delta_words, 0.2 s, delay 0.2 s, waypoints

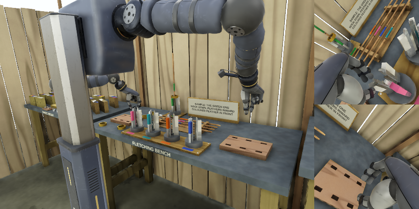R 381 257 833, 0 100 0, 63 0 77, 28, tips 15 26 124, 23 68 125, 7 69 126, -10 40 66, -22 39 59. L -163 307 1208, 0 100 3, -92 2 -39, 16, tips 15 -30 124, 24 -60 125, 8 -61 125, -10 -43 56, -22 -41 51. Base. Camera 1221, -2 24 97, 100 6 0

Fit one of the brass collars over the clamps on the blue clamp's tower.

R right 0 close 1t500500500r500500500l500500500 L left 21 down 47 away 53 tipnear 1 cw 19 open 51t500524501i500472500m499473500r500502507l501503505 B500500500
